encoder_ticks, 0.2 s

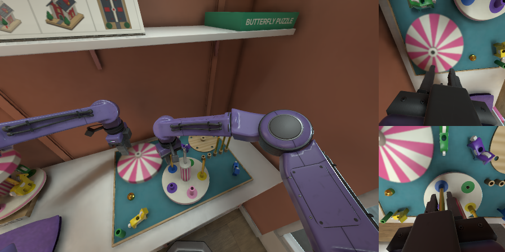R joints 112 -3 65 80 -38 -84 61, 464 94 912, 1 0 -100, 59 -81 1, 25. L joints 139 55 39 107 -40 -91 -20, 484 296 962, 0 0 -100, -99 -11 0, 35. Torso joints 703. Base. Camera 134 2 1426, 74 2 -67, 2 -100 0
3328,2015,2791,2954,1612,1098,2742,25,3628,2673,2493,3265,1592,1018,1822,35,703,0,0,2048

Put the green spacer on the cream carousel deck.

3379,2022,2814,2946,1676,1045,2746,25,3628,2674,2493,3267,1591,1018,1822,35,704,0,0,2048
